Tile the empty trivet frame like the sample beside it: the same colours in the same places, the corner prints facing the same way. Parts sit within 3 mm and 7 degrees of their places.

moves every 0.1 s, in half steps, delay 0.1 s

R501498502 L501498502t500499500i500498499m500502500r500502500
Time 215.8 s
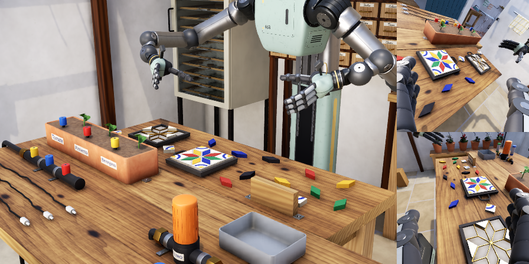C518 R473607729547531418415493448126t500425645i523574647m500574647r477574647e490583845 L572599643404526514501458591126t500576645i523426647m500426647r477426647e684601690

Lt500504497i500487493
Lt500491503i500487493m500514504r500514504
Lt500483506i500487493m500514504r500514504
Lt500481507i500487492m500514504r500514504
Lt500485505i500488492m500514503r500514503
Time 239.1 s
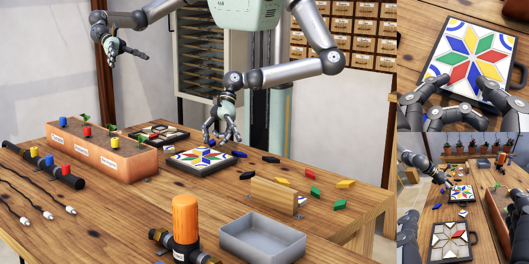C518 R433582718560531426424493435126t500425645i523574647m500574647r477574647e431558836 L517642643468577445414500550037t500528645i523397628m500473647r477522598e623584690

L577496427500490500500e537506551
L576496425500492500500e528506546
L578498424498492501500e518510545
L578498424498490501500e510512538
L578498424500490500500e509502518
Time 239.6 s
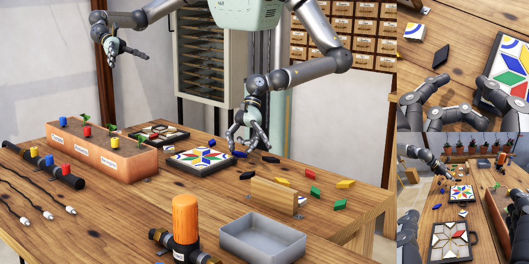C518 R433582718560531426424493435126t500425645i523574647m500574647r477574647e431558835 L537642624472577442410500544037t500528645i523397628m500473647r477522598e631586703

L578498424500492500500e508496503
L578498424500492500500e498506510
L578500429500492500500e494506505
L578500429500490500500e499496489
L579500426497490499500e503488476
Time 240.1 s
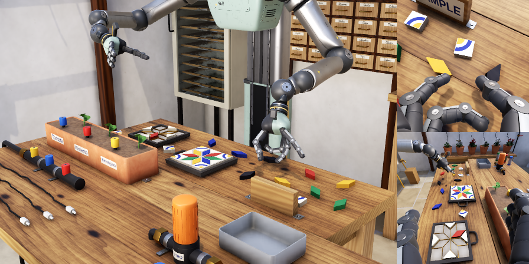C518 R433582718560531426424493435126t500425645i523574647m500574647r477574647e431558835 L558643604476577441407500536037t500528645i523397628m500473647r477522598e632585703

L579500426497492499500e503486471
L577502427500492500500e500484469
L577504427500492500500e497484463
L574510433500492500500e495484464
L567512441500492500500
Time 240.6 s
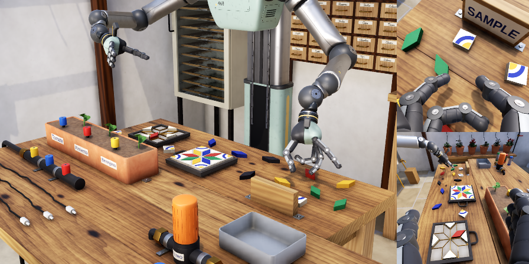C518 R433582718560532426424493435126t500425645i523574647m500574647r477574647e431558836 L581645582481577439404500529037t500528645i523397628m500473647r477522598e632581695

L544518462
L520520483499498498500
L507512496
hold
hold
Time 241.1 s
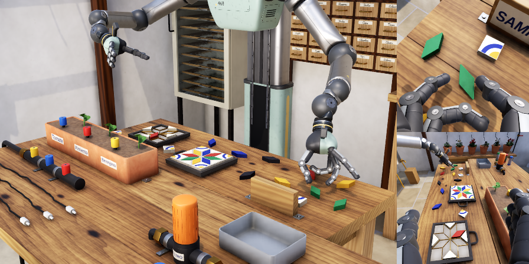C518 R433582718560532426424493435126t500425645i523574647m500574647r477574647e431558836 L586649577483577438404500527037t500528645i523397628m500473647r477522598e630580692

hold
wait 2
L499498503
L497498504
hold
hold
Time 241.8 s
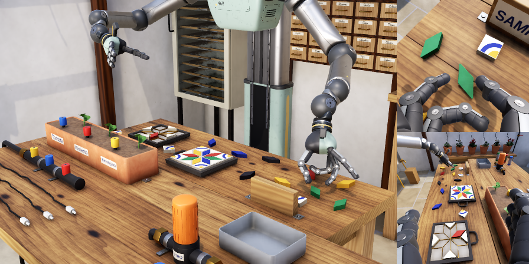C518 R433582718560532426424493435126t500425645i523574647m500574647r477574647e431558836 L585649578483577438404500527037t500528645i523397628m500473647r477522598e630581692

hold
L496508502
L491520505
L491522505498498501500
L495518503
L498516501
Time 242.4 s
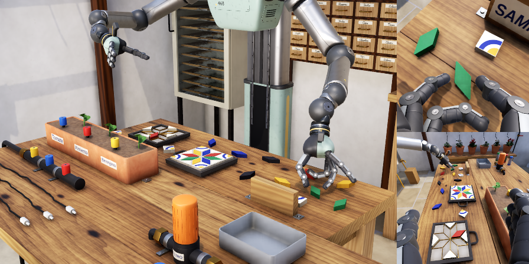C518 R433582718560532426424493435126t500425645i523574647m500574647r477574647e431558836 L584653578483576438404500526037t500528645i523397628m500473647r477522598e628582692

L499512503
L501506502
hold
hold
hold
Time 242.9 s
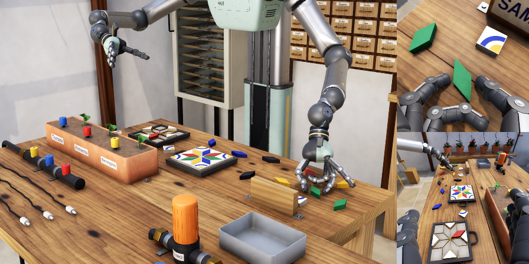C518 R433582718560532426424493435126t500425645i523574647m500574647r477574647e431558836 L583656578483576438404500526037t500528645i523397628m500473647r477522598e627583692

Lt500492500m500509500
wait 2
Lt500496500
Lt500495500m500504499
Lt500493499m500506497
Lt500491498m500508497
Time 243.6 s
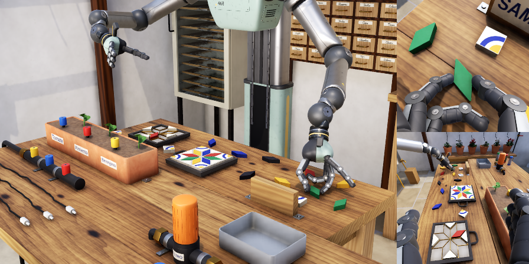C518 R433582718560532426424493435126t500425645i523574647m500574647r477574647e431558836 L583655578483576438404500526024t500521646i523397628m500480648r477522598e627583692

Lt500490497m500509497
Lm500512496
Lt500491496m500513496
hold
hold
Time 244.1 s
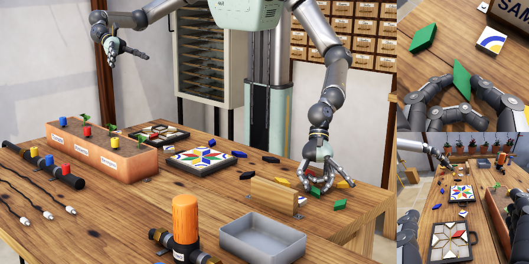C518 R433582718560532426424493435126t500425645i523574647m500574647r477574647e431558836 L583656578483576438404500526022t500519645i523397628m500479647r477522598e627583692

L498478505
L493460513500502500500e517490503
L472456537500504500500e522494516
L450458561501506502500e518506531
L438468576500508500500e515512537
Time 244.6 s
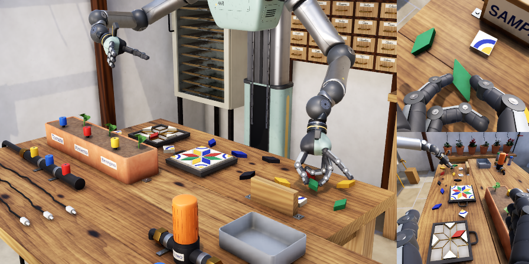C518 R433582718560532426424493435126t500425645i523574647m500574647r477574647e431558836 L577647585481576438404500529022t500519645i523397628m500479647r477522598e631582696

L433480581500508500500e509512536
L433488581500508500500e505512536
L433490581500508500500e501512533
L433492581500510500500e501512529
L432494584500510500500e500510527
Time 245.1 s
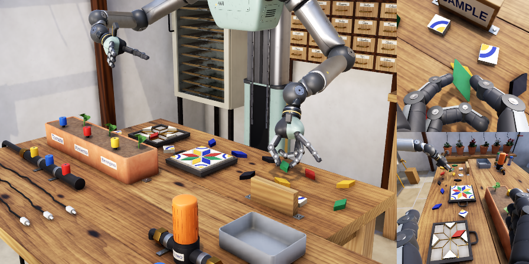C518 R433582718560532426424493435126t500425645i523574647m500574647r477574647e431558835 L561644605477576440406500535022t500519645i523397628m500479647r477522598e633586706

L434494583500508500500e498508523
L434496583501508502500e497508520
L433496581501508502500e496508513
L433496581500510500500e492508506
L435498580498510501500e491506500
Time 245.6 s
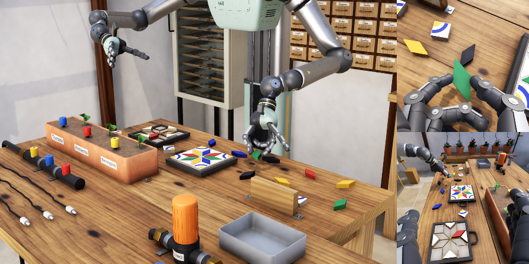C518 R433582718560531426424493435126t500425645i523574647m500574647r477574647e431558835 L542642628472577442410500543022t500519645i523397628m500479647r477522598e633587711

L435498580498508501500e488506490
L433498581500508500500e480506479
L432496582500508500500e472508472
L433496581500508500500e461510468
L435498580500508500500e452514466
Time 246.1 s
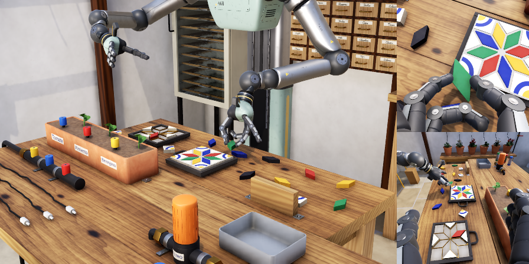C518 R432582718560532426424493435126t500425645i523574647m500574647r477574647e431558835 L521642652467576445414500551022t500519645i523397628m500479647r477522598e627589705

L436500582498508501500
L436500582498508501500
L434498583500508500500
L432498584500508500500e408530500
L436498582500508500500e407528511
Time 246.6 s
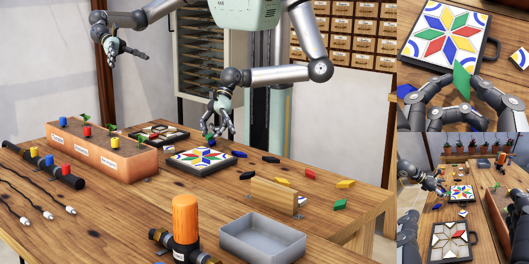C518 R432582718560531426424493435126t500425645i523574647m500574647r477574647e431558835 L504642672463576447418500557022t500519645i523397628m500479647r477522598e606596701

L435498580500508500500
L432498584500508500500e417532571
L434498583500508500500e430532605
L436500582500508500500e440524620
L436500582500508500500e446512624
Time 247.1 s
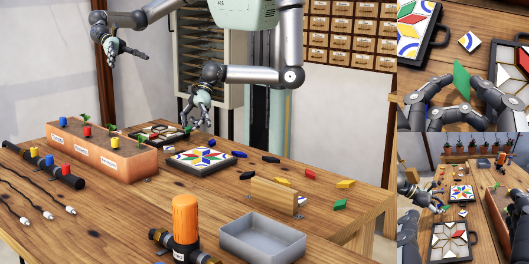C518 R432582719560531426424493435126t500425645i523574647m500574647r477574647e431558836 L485642695459576450423500563022t500519645i523397628m500479647r477522598e585604722

L435502580500508500500e447502603
L435502580500508500500
L440504575501508502500e445492541
L445506568501508502500e447492507
L464512548e459494481
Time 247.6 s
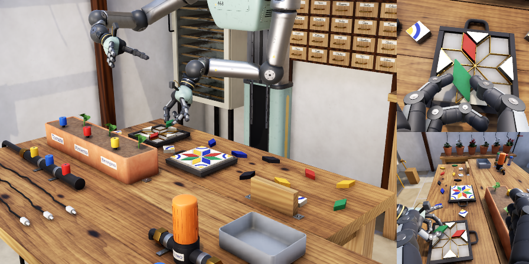C518 R432582719560531426424493435126t500425645i523574647m500574647r477574647e431558835 L467644717456576453428500569022t500519645i523397628m500479647r477522598e570603739

L481514525500504500500e474496475
L496508509e489498483
hold
hold
hold
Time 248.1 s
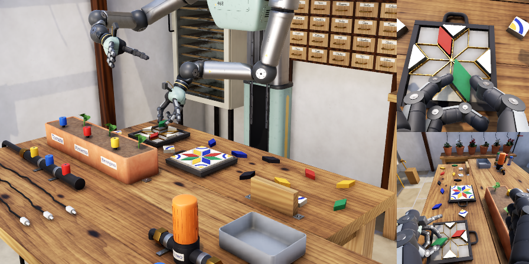C518 R432582719560531426424493435126t500425645i523574647m500574647r477574647e431558835 L462646722454576454429501571022t500519645i523397628m500479647r477522598e567602735

hold
hold
L504498498
L505498497
hold
hold
